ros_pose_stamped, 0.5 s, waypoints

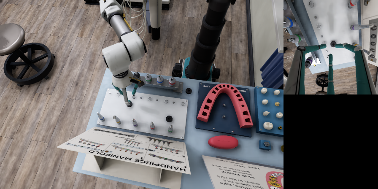R 544 -352 70, -1 1 -100, 73 -69 -1, 37, tips 0 -25 199, 22 12 199, -22 13 199. Base. Camera 906 -146 868, -42 -17 -89, -22 97 -8
pose: {position: {x: 0.5442, y: -0.3524, z: 0.0700}, orientation: {x: -0.919, y: -0.395, z: 0.005, w: 0.006}}
gripper: {position: 0.0374}
thumb: {thumb_x: 0.0000, thumb_y: -0.0250, thumb_z: 0.1991}
index: {index_x: 0.0217, index_y: 0.0123, index_z: 0.1990}
middle: {middle_x: -0.0220, middle_y: 0.0126, middle_z: 0.1991}
base: {forward: 0.0000, left: 0.0000, turn_left: 0.000}

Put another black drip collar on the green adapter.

pose: {position: {x: 0.5558, y: -0.3549, z: 0.0112}, orientation: {x: -0.919, y: -0.395, z: 0.000, w: 0.000}}
gripper: {position: 0.0377}
thumb: {thumb_x: 0.0000, thumb_y: -0.0243, thumb_z: 0.1991}
index: {index_x: 0.0219, index_y: 0.0124, index_z: 0.1990}
middle: {middle_x: -0.0222, middle_y: 0.0128, middle_z: 0.1991}
base: {forward: 0.0002, left: 0.0001, turn_left: 0.000}
